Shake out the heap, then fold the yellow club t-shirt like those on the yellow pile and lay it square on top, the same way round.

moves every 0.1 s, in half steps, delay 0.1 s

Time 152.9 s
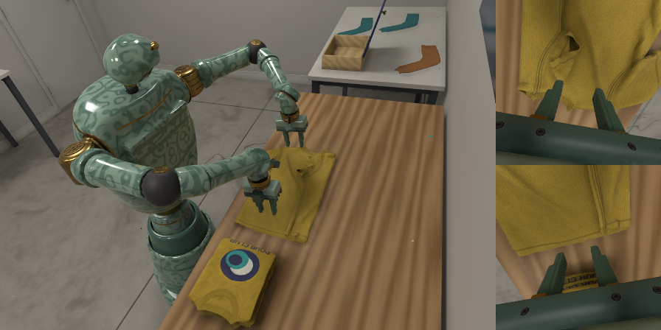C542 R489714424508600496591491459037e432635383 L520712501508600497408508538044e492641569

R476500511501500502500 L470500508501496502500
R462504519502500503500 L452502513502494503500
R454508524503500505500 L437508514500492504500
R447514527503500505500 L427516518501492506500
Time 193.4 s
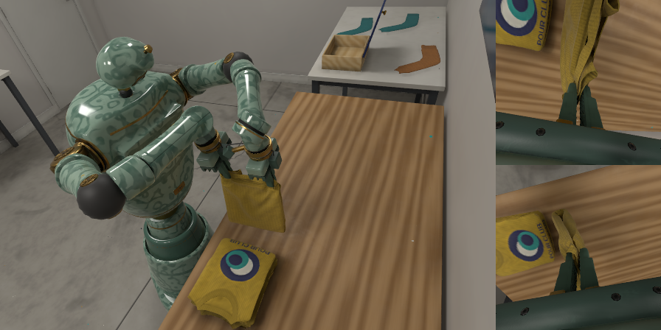C542 R462670421522597509539483591007e408617356 L493670407515598512539483590006e477611471

B502476500
B501484500
hold
hold
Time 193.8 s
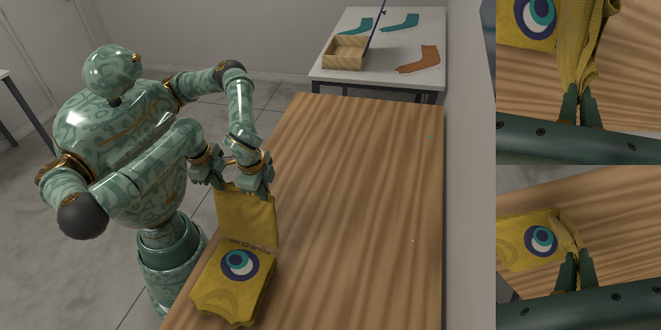C542 R458670413522597510539482591007e405617350 L490670399515598512539483590006e474611465

hold
hold
hold
hold
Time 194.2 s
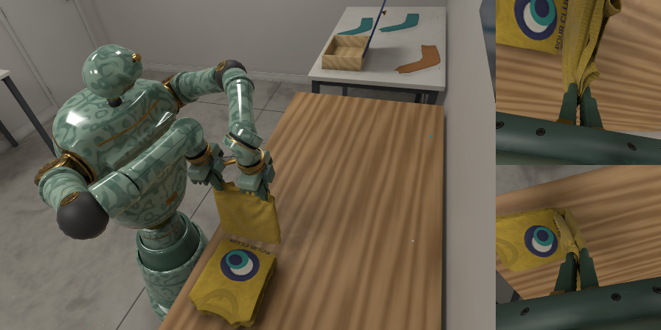C542 R459670413522597509539483591007e405617349 L490670399515598512539483590006e474611465

hold
hold
R500498504 L500498504 B500499500
R501498506 L501498506 B500497500
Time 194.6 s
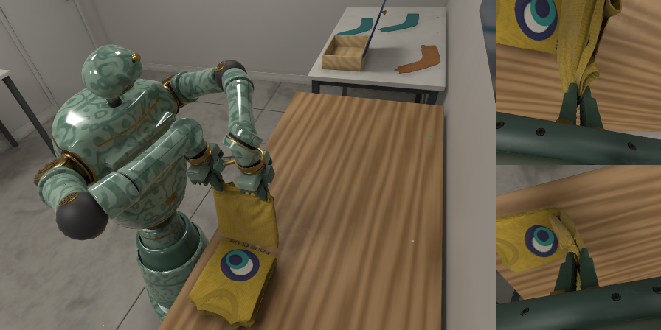C542 R459670413522597509539483591007e405617349 L490670399515598512539483590006e474611465

R502500508 L502498508 B501496500
R503500510 L503498510 B501495500
R504500511 L504500511 B501494500
R506498515 L506500515 B500493500
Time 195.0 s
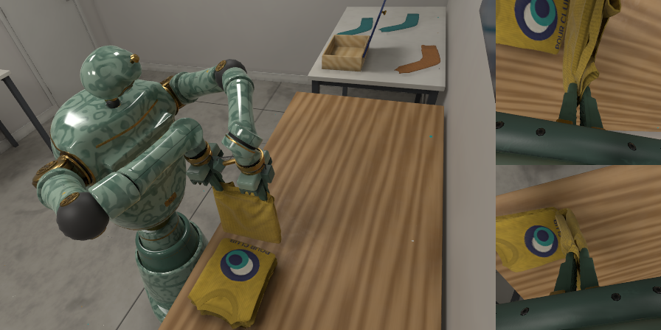C542 R459670413522597509539483591007e405616349 L490670399515598512540483590006e475611465

R506498515 L506498515 B500492500
R505498518 L507498517 B501490500
R506498519 L508498518 B502490500
R509500520 L509498520 B501489500
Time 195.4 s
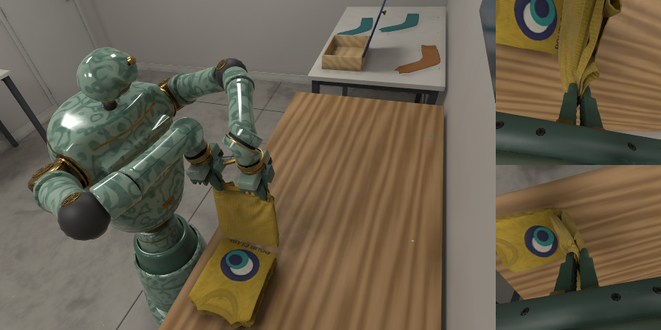C542 R459670413521597509539483591007e406616348 L490670399515598512539483590006e475610465

R511500524 L511498524 B501488500
R507498526 L507498526 B501487500
R509498525 L509498525 B501487500
R512498525 L510500526 B502486500
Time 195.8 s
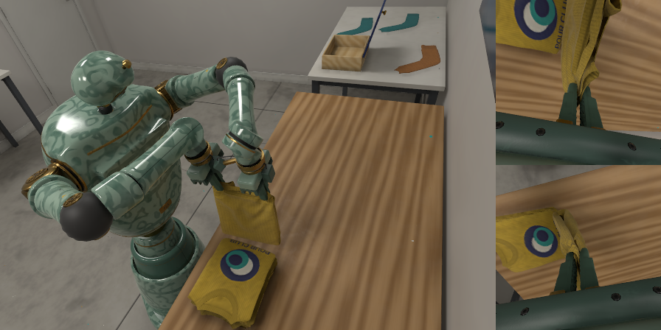C542 R459670413521597509539483591007e408616348 L490669399515598512540483590006e475609465

R512498530 L512500530 B502485500
R512500530 L514500529 B502484500
R512500530 L512498530 B501484500
R512498530 L512498530 B501484500
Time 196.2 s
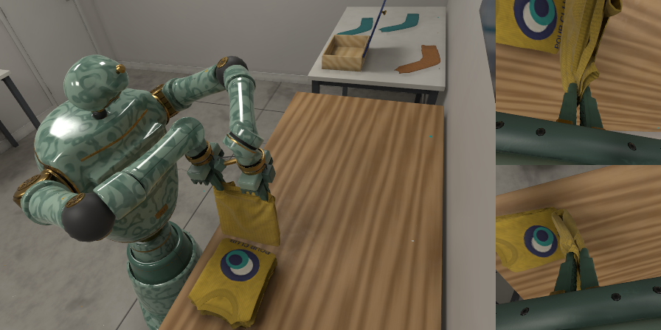C542 R459670413521597509539483591007e409616347 L490670399514598512539483590006e475609465

R513498532 L513498532 B502484500
R513498532 L513498532 B502483500
R515500531 L513498532 B502483500
R513498532 L513498532 B502482500
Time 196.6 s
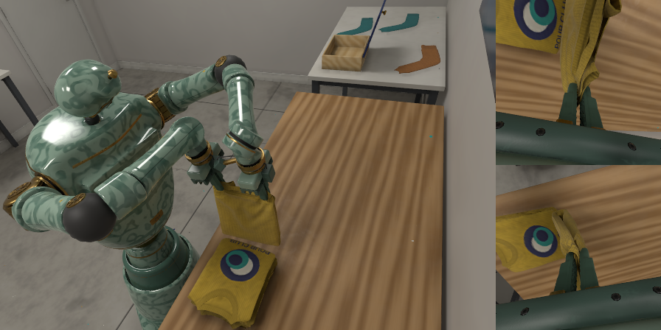C542 R459670413521597509539483590007e410615347 L490670400514598512540483590006e475608465

R511498533 L513498532 B502483500
R514498533 L514500533 B501483500
R514500533 L514500533 B501483500
R511498533499500498500 L513498532 B502483500
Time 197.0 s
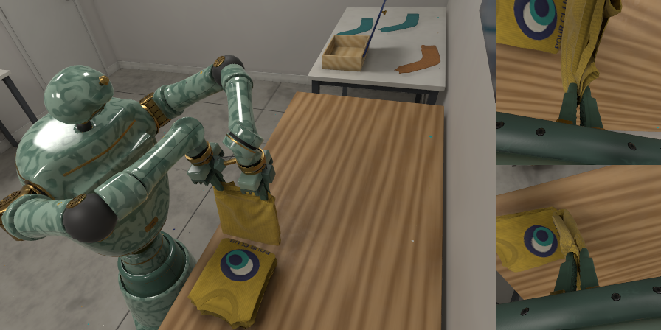C542 R459670413521597510539483590007e410615347 L490670399514598512539483590006e473608465

R512498530 L513498532 B502483500
R514500529 L512498530 B502483500
R512500530 L512498530 B502484500
R511498528 L511498528 B501485500
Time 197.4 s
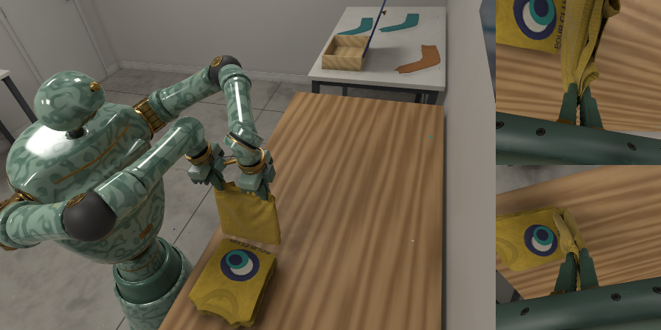C542 R459670413521597509539483591007e410615347 L490670399514598512539483590006e471608464

R511498528 L511500528 B501485500
R511498528 L511498528 B501486500
R510498526 L510498526 B502487500
R511500524 L511500524 B502487500
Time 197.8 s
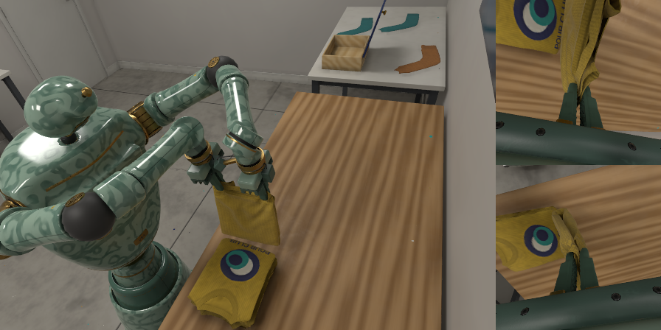C542 R459670414521597509539483591007e409616348 L490670400514598512540483590006e469608464

R510500522 L510500522 B501488500
R508498518 L508498518 B501489500
R506498519 L506496519 B501490500
R505500518 L505498518 B501491500
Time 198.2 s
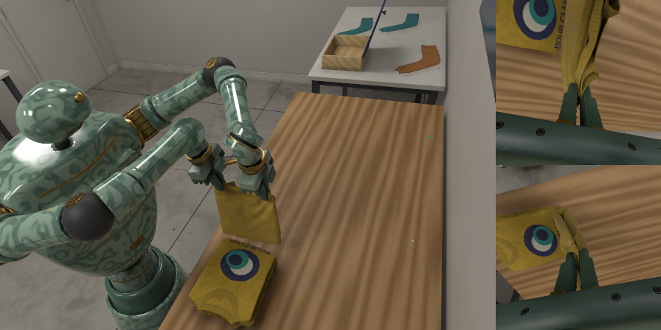C542 R459670413521597509539483590007e408616348 L490670399514598512540483590006e467608464

R506500515 L506500515 B501492500
R505498513 L505500513 B501493500
R504498511 L504498511 B500494500
R503498510 L503498510 B500495500
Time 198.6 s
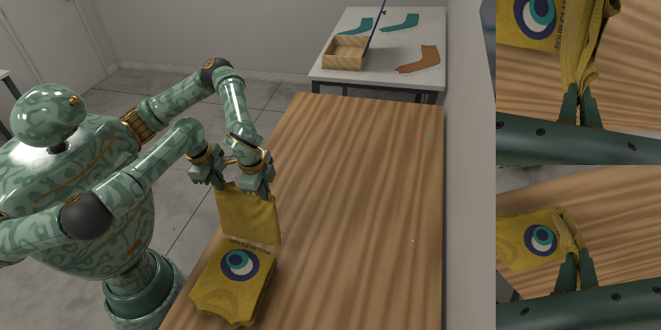C542 R459670413521597509539483591007e407616349 L490670399514598512540483590006e466608463

R502498508 L502498508 B500496500
B500497500
R501500502 L499498503
hold
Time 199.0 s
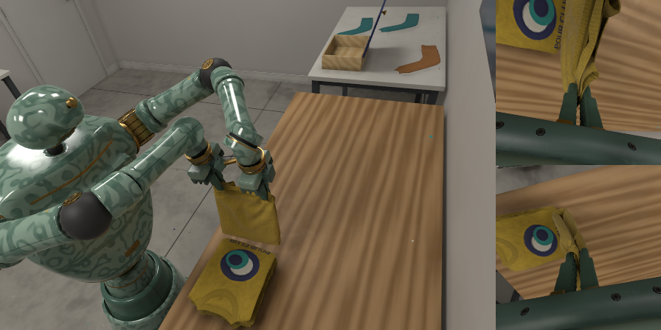C542 R459670413521597509539483591007e407617349 L490670399514598512540483590006e465608463

R499498503
hold
L500500500
hold
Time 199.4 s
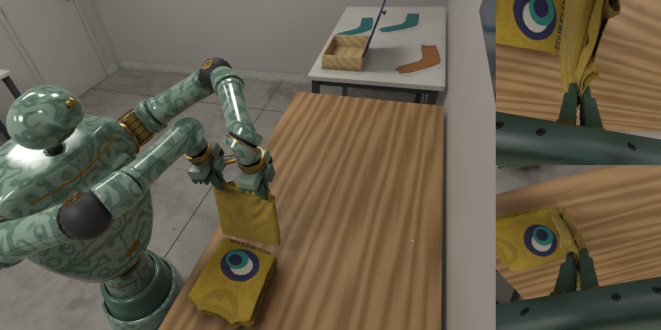C542 R459670414521597509539483591007e407617349 L490670400514598512540483590006e465608463

hold
hold
hold
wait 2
R499506498 L499506498
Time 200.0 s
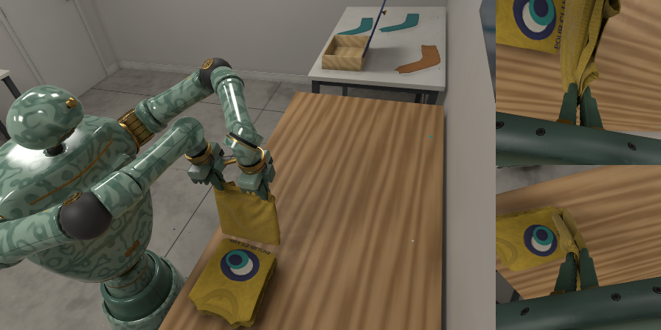C542 R459670414521597509539483591007e407617349 L490670400514598512540483590006e465608463

R497512495 L497514495502500499500
R495522491502500499500 L494522490
R494528485503500498500 L494528485503500498500
R490526478504500500500 L490530478503500496500
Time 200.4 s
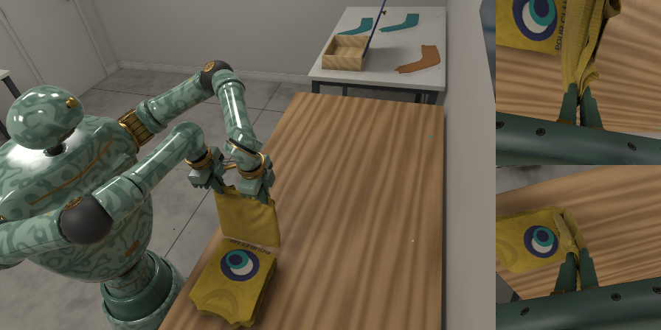C542 R459674412522597510539482590007e407619346 L489674398515598513539482590006e466610460

R486522471506500499500 L486526471504500495500
R483518466505498497500 L483518466505500497500
R481514462503498498500 L482512464505500497500
R480510463504500500500 L481510462503500498500
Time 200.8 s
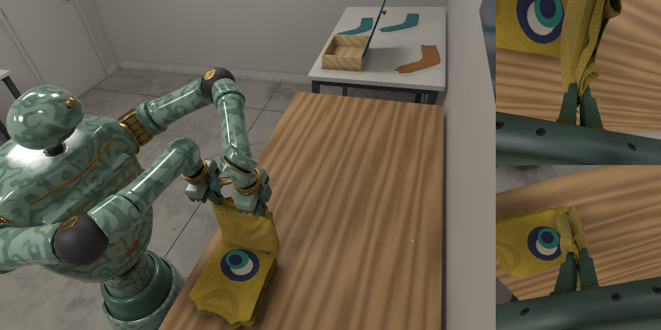C542 R456678406523596513538478590007e406621338 L487678392517597516539478590006e466611455

R481510465504500500500 L481510462503500498500
R482512464504500500500 L481510462503500498500
R483514461503500498500 L482512464503500498500
R482514464505500497500 L484514463503500498500
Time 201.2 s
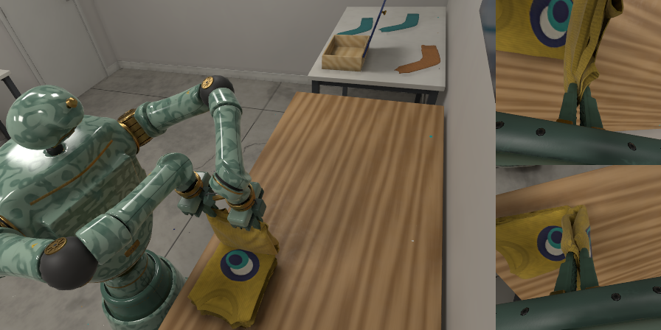C542 R452681397525595517538475589007e403623325 L483681383519596520538475589006e465613443

R482516464506500499500 L484516463505500497500
R483520466504498500500 L483520466505500497500
R483520466503498498500 L484520468503500498500
R482520469503500498500 L484520468503500498500
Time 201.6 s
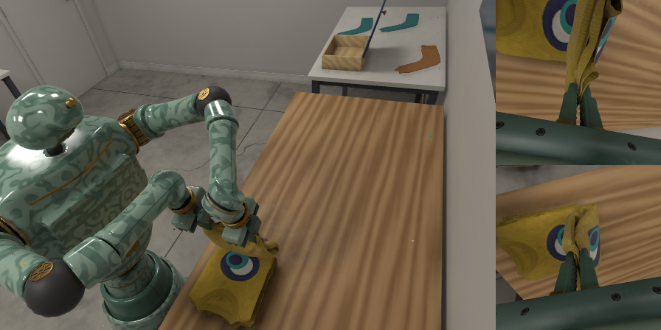C542 R448685389526594520537471588007e399627316 L480686375520595523538471588006e463615433

R482522469506500499500 L484522468505500497500
R485522469 L485524469505500497500
R485524469503500498500 L485524469503500498500
R486526471505500497500e479532466 L486524471503500498500
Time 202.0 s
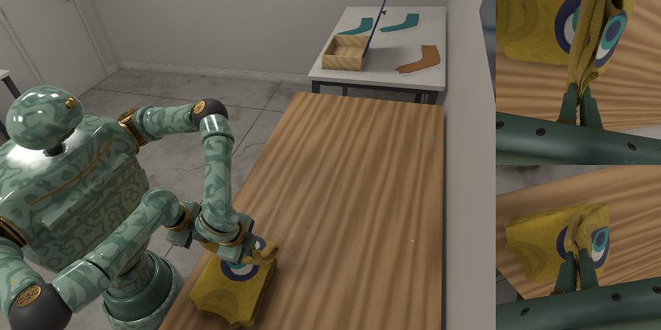C542 R445690382527593523536468587007e394631308 L476691368521594526537467587006e460619424

R486526471505500497500 L486524471505500497500
R486528471506498499500 L485528469505500497500
R487528473506498499500 L486528471505500497500
R485530474505500497500 L486530476505500497500
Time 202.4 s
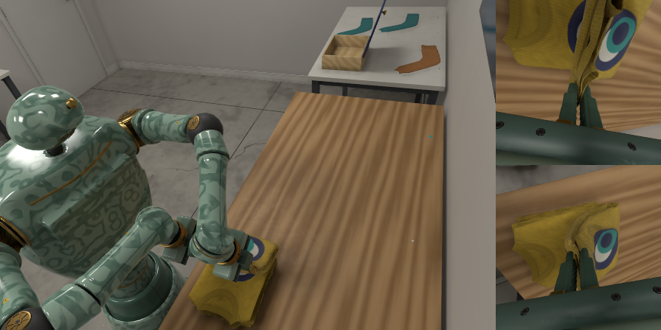C542 R443696377528592527535464586007e390636302 L474696363523593530537464586006e457622417

R486530476505500497500 L487530477505500497500
R487532477505500497500 L487532477505500497500
R488534479505500497500 L490532478505500497500
R489534481505500497500 L491534480505500497500
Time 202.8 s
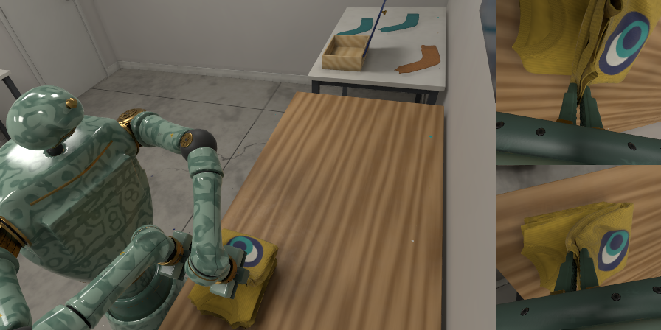C542 R440703372531590531534460585007e384642296 L471703358524591534536459584006e453628409

R489536481508500498500 L490536483505500497500
R491536484508498498500 L492536486507500496500
R491534489505498497500 L493534488505500497500
R495526491503500498500 L495526491503500498500e484534484
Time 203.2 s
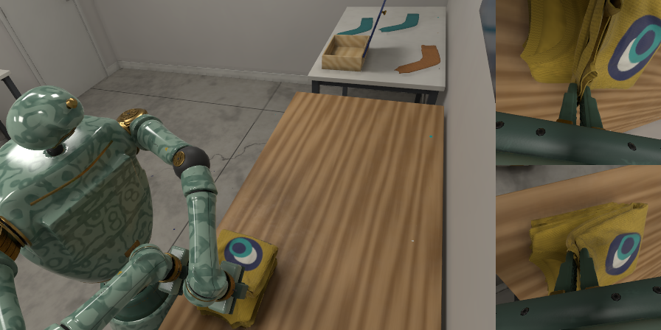C542 R439710368532588535533455583007e379649292 L470711354526589538535455582006e447636402

R495518496 L497518495e491528489
R496508497502500499500 L499508498501500497500e494514494
Le498504497
L498498501
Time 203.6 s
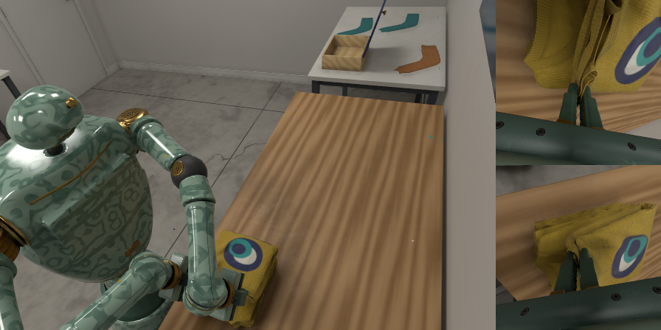C542 R438714367533587537533453582007e376652291 L469714353527588539534453582006e445641399

hold
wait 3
R500498500
hold
hold
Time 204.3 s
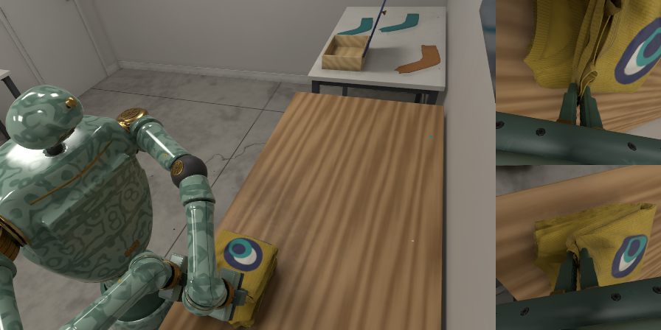C542 R438714367533587537533453582007e376652291 L469714353527588539534453582006e445641399

hold
R496502497 L498502497
R494506494 L495506491
R492510490 L491512489e490526490
R493512488 L491514489
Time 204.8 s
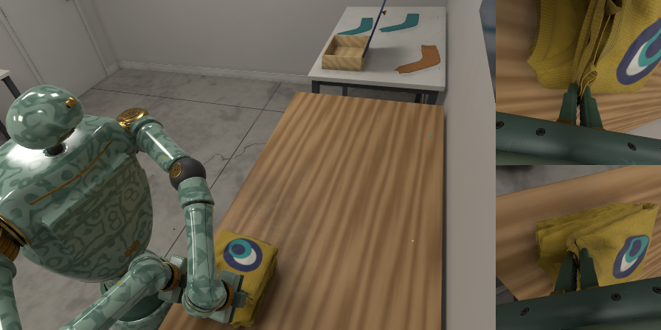C542 R437715365533587537533453582007e375652290 L468716351527588539534453582006e443644398

R494516490 L493516492
R493516492 L493516492
R493516495 L494516494
R495512496 L497512495
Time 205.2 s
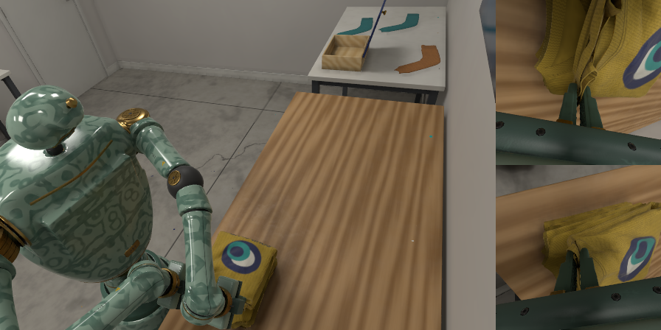C542 R436718364533587537533453582007e374654289 L467719350527588539534453582006e441647396

R498508497 L499506498
hold
hold
L500502500501500502500
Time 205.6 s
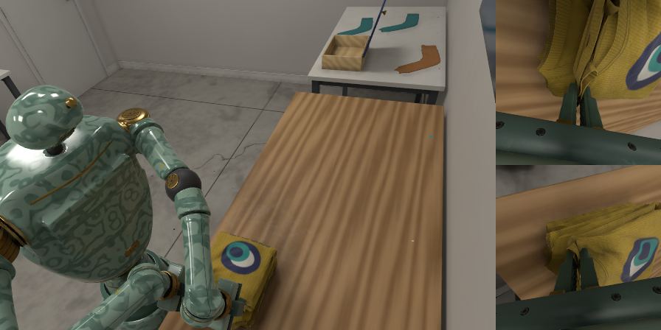C542 R436719363533587537532453582007e373655289 L467720349527588539534453582007e440649396

hold
hold
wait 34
R500496504498500501508 L500496504500500500509
R501490506498500501517 L501492506500500500517
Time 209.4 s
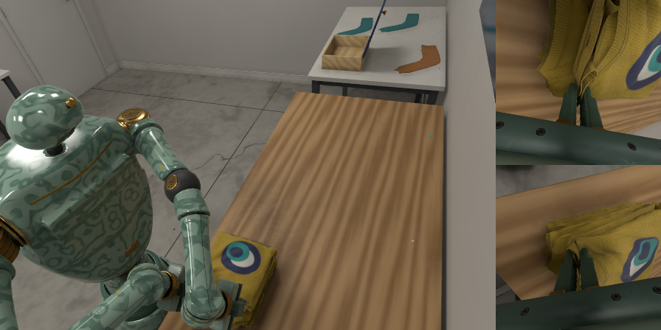C542 R436719363533587537532453582007e373655289 L467720349527588540534453581007e439649395

R501490506 L504492507
R500492504 L502492503
R498496497497500502500 L497494495496500500500
R495496487492500502500 L492496486492500502500
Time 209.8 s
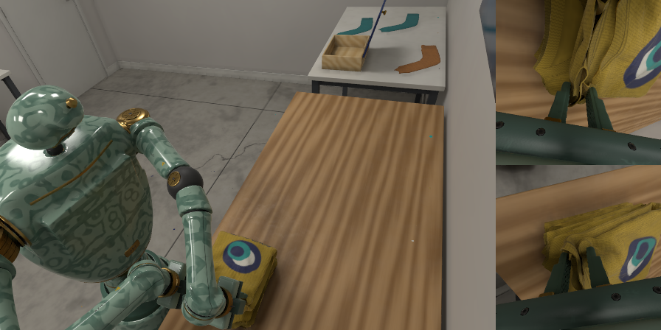C542 R436718364533587536533453582024e374654290 L467719350527588540534453581024e441647396

R490498478489500504500 L490498478490500506500
R486498471487502505500 L487498473486502508500
R485498469485502506500 L485500469483502507500
R484498468483502507500 L484500468483500507500
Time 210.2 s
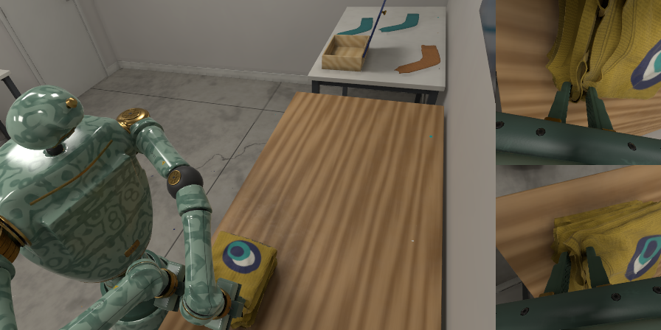C542 R434717359530591528535462586024e374649289 L465718345523592531537462585024e441647397

R484500468483502510500 L484500468483500507500
R485498465483502510500 L486498467482502508500
R485494469483502507500 L488492470483500507500
R488486475485502506500 L488486475485500506500
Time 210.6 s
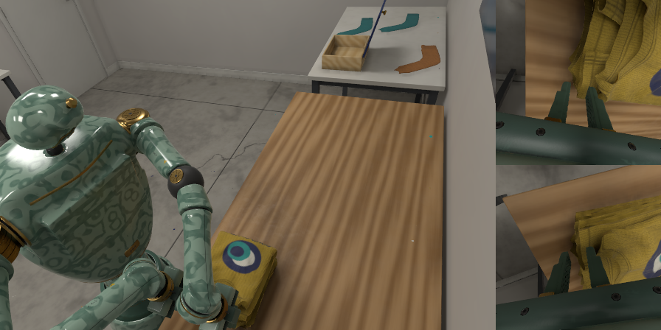C542 R431717352525595518538473589024e374645289 L462718339519596521539473588024e442647397

R490476483488500507500 L489476481487500505500
R494464490490500506507 L493464488489500504507
R498448497490500503500 L498448497490502503500
R502436503490502503504 L502436503490502503510
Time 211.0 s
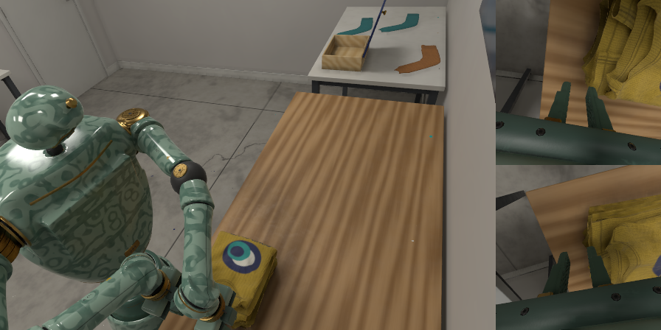C542 R429713348521597509539483591031e375639289 L460713334515598512539483590025e444644399

R504432511493502504500 L503432510493500504500
R507436517495500503500 L504436516495500503500
R507448517497500502500 L506450515497500502500
R505464513497500502500 L505464513497500502500
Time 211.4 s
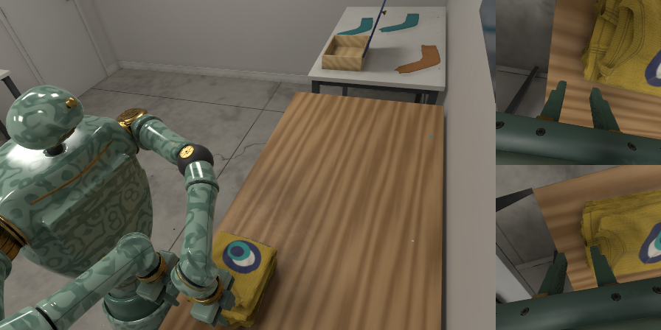C542 R430698350519598503540490591035e378627293 L461698336513599505540490591035e451634406

R502482508 L502482508
L500494504
hold
hold
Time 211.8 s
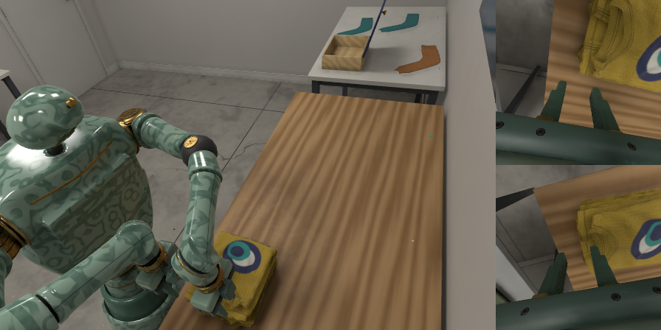C542 R431694352518598502540491591035e379625294 L462695338512599504540491591035e452632407

R495492496498500501505 L502490512498500501505
R492486490498500501518 L507480526498500501517
R487476484 L511466544498500501500
R481470478499500503514 L514458558497500502514
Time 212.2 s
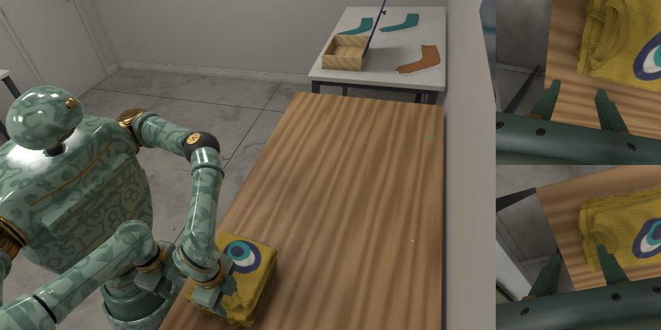C542 R430693351517598501540492591053e378624294 L463693340512599504540492591052e455631411

R479466475 L516456569497500502500
R480468477497500504512 L517458575497500502512
R480470477 L517464580497500502500
R480472477497502504505 L517470584497500504505
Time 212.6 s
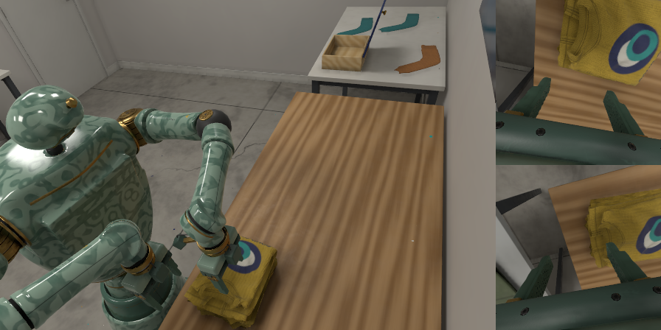C542 R425686345516599500540494591079e370620290 L467684356511599500541495591078e465623431

R481474478 L516476587
R479478479497500504505 L516480590499500503506
R482480480497500504500 L513482589
R482480480497500504505 L511484590501500502505
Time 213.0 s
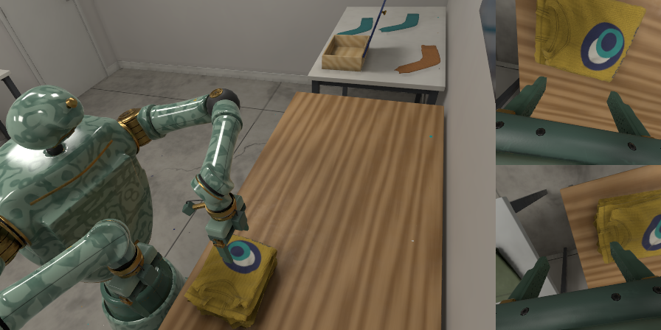C542 R422681341514599499540495591089e366617289 L470679372509600498541498591089e469621445

R483480482499500503500 L511486590502500503500
R481482483499500503505 L511488590502500503505
R484484484499500503500 L509488591
R485486485497500504505 L508490592501500502504
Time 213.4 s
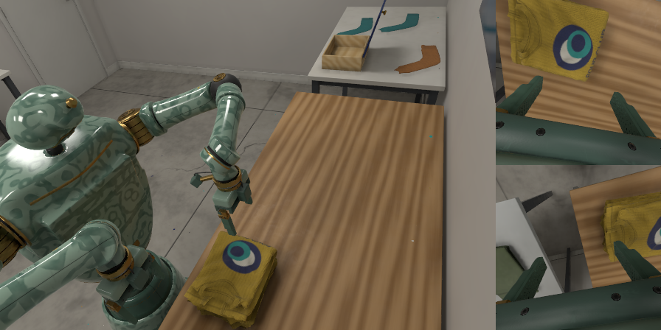C542 R418677336512599498540497591099e360615287 L473676393507600498541499591099e469620469

R485486485 L508492592499500503500
R486488487499500503504 L507494590499500503505
R487492489499500503500 L503494588
R489494488499500503500 L502496581
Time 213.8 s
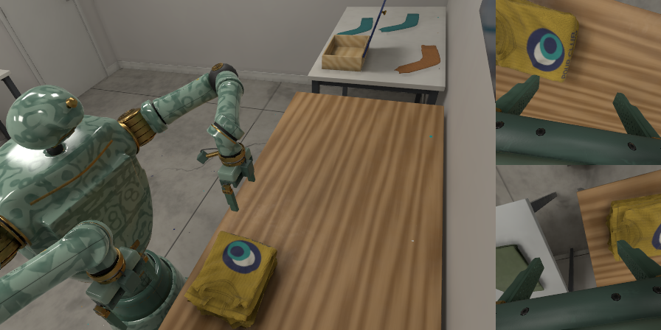C542 R415675333510599497540498591108e357614286 L475675410506600497541500591108e466621484

R491496491499500503500 L504498564501500502500
L502500545
R497500499 L501500522
R499500498
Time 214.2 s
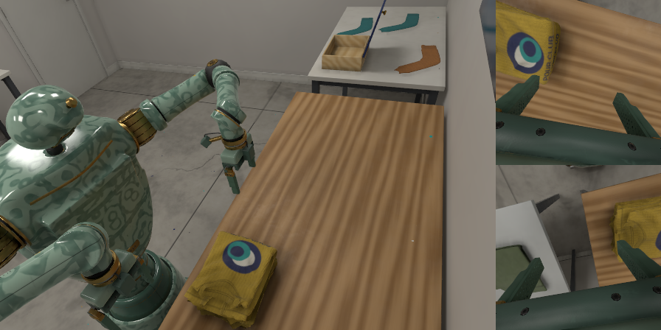C542 R413674332508600497540499591108e355614286 L475674423505600497541501591108e461624497

hold
hold
hold
hold
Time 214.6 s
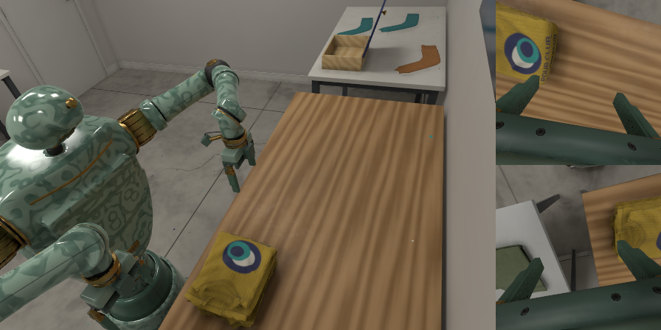C542 R413674331508600497540500591108e355614286 L475674424505600497541500591108e461624497

hold
hold
hold
hold
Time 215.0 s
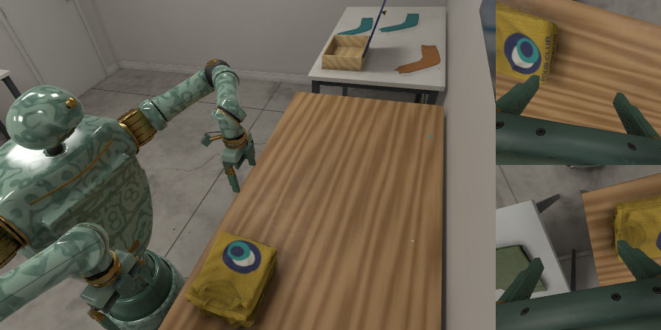C542 R413674332508600497540500591108e355614286 L475674424505600497541500591108e461624497

hold
hold
hold
hold
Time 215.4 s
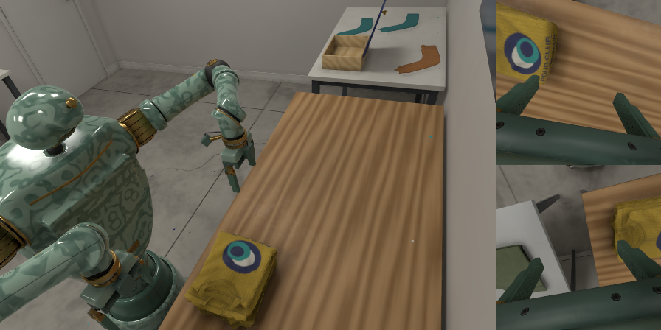C542 R413674332508600497540500591108e355614286 L475674424505600497541500591108e461624497

done
